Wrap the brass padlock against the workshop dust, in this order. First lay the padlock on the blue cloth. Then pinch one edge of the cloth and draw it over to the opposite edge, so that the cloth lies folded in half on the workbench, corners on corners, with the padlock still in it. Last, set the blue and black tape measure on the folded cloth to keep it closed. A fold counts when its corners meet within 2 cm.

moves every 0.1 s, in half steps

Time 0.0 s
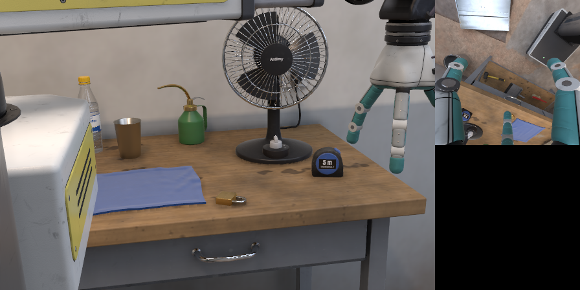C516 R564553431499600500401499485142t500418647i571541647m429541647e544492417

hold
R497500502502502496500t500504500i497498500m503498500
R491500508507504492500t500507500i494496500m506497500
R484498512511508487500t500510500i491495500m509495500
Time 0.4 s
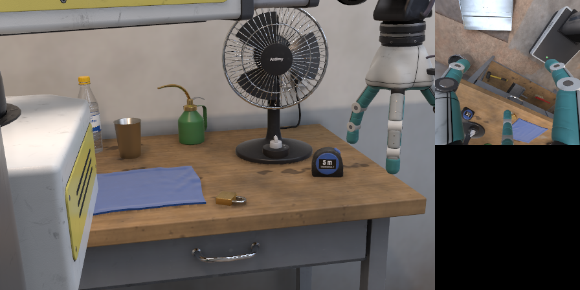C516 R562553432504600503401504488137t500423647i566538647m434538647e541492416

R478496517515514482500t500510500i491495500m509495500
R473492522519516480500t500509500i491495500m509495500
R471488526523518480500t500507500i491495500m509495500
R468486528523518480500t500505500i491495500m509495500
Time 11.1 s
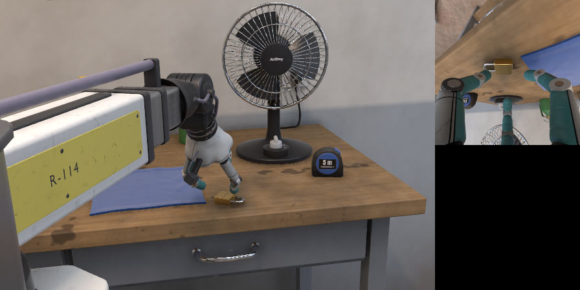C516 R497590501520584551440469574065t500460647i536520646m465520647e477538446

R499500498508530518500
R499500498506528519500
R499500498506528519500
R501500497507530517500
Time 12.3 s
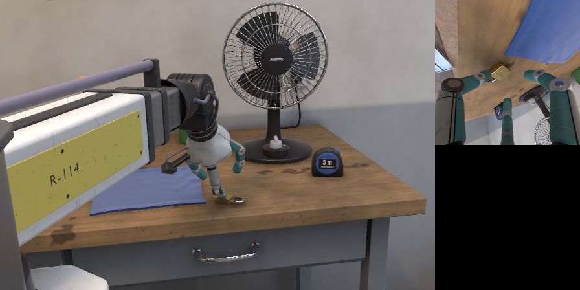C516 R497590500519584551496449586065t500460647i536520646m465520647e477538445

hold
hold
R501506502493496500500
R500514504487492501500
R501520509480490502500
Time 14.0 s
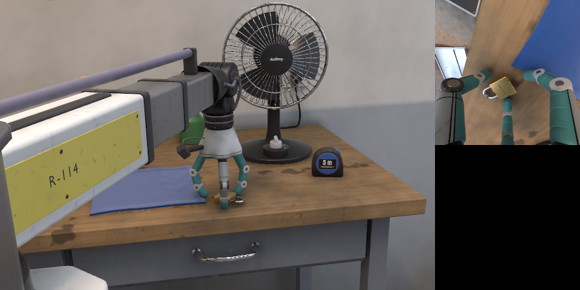C516 R498600502500600500491500600066t500458647i535519646m465521646e489539479

hold
R500502500t500501500i499501501m501499500
R500502500t500507499i496499501m504497500
Rt500510499i493497501m508495500
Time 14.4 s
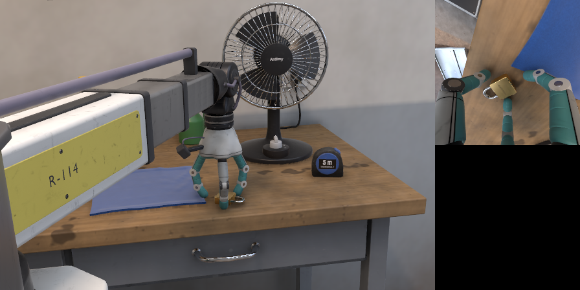C516 R497600502500600500491500600064t500460647i534519646m465521647e490538479

Rt500513499i491495501m510494500
Rt500512500i500501501
R502502499499500498500t500512500m511494500
Rt500498500m511494500
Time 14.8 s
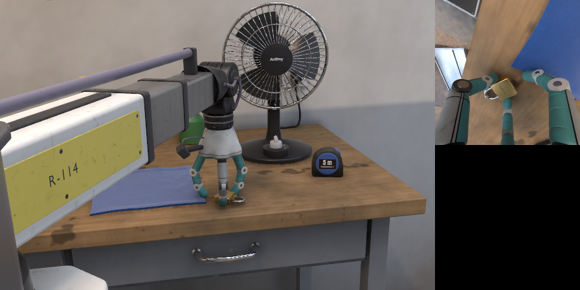C516 R497600502499600500491500600050t500473647i534519646m472518647e490538479

Rt500503499i495498500m504497499
Rt500510496i485492497m512491495
Rt500518493i477489493m519488491
Rt500518493i477488493m521487491
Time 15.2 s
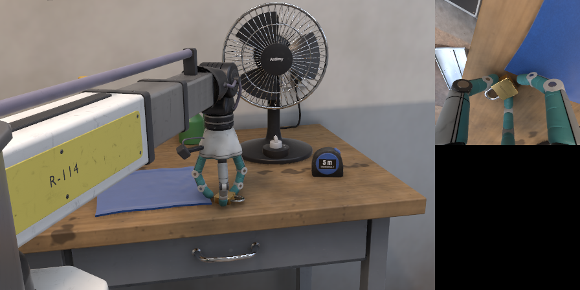C516 R498600502500600500491500600036t500474646i519511642m476518645e489539479

hold
Rt500517494i494496498
hold
hold
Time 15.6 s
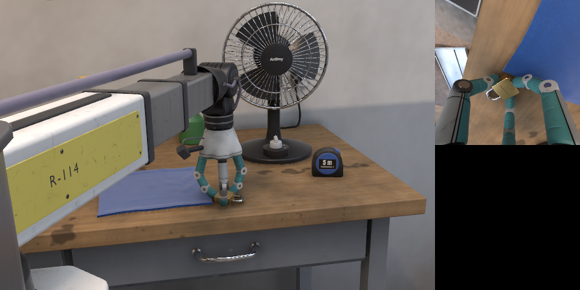C516 R498600502500600499491501600033t500475646i516509642m477519645e489539479

R500500500508500498500
R499498498515500494500
R499496498525500491500
R498494497531500487500i493496497m517482491
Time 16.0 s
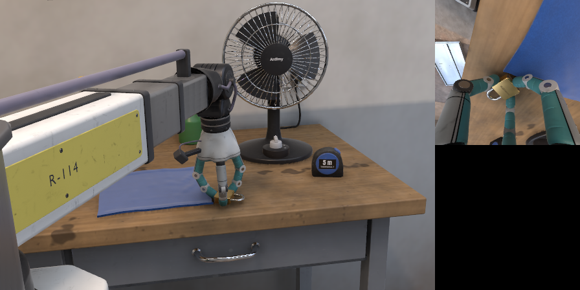C516 R497599501505599511491489599033t500475646i516509642m478520646e487538473

R499488498535500485500
R499482498538500485500
R498474497538500490500t500514494i496499498m513484493
R493470495536504495500t500516494i494498498m515483492
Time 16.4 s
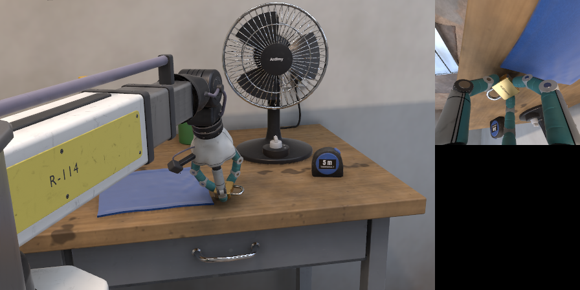C516 R497595502514592537489465593033t500475646i517509642m478520646e481539458

R484474500533512504500t500516493i493497497m516482491
R471480503526522513500
R466484506521526516500
R466488508517528518500
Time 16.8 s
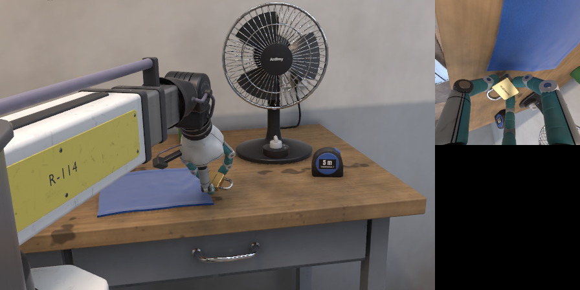C516 R491591503513585551508448585033t500475646i516509642m478520646e476538449

R466490508515530519500
R465492507514530520500
R463494507512528521500
R464494509509528520500
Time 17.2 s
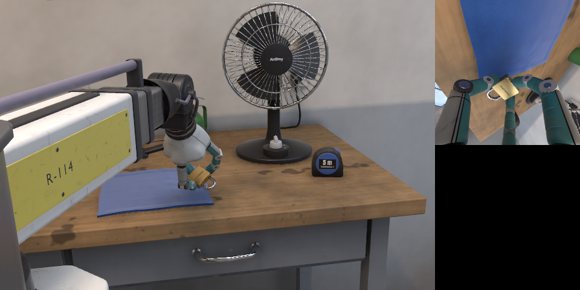C516 R483589505512582555535444575033t500475646i516509642m478520646e470538447

R464496509507530521500
R466498508506530522500
R467502507504530523500
R469504506504530523500
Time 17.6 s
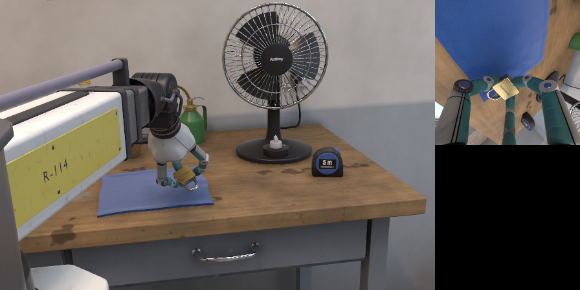C516 R476589507511582555560450563033t500475646i516509642m478520646e464538448

R472504507501528522500
R472504507500528523500
R470506508500528523500
R467508507498528524500
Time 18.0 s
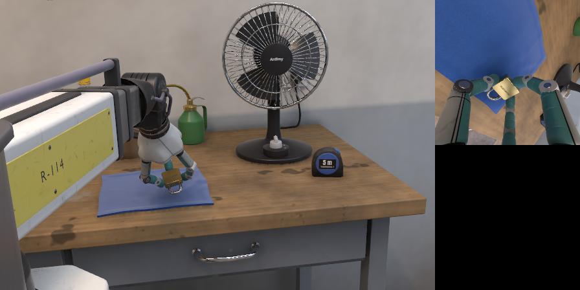C516 R469590508509584553579462547033t500475646i516509642m478520646e460538451

R459510509493526525500
R452514513488522523500
R452522516477514516500
R456530516468504509500
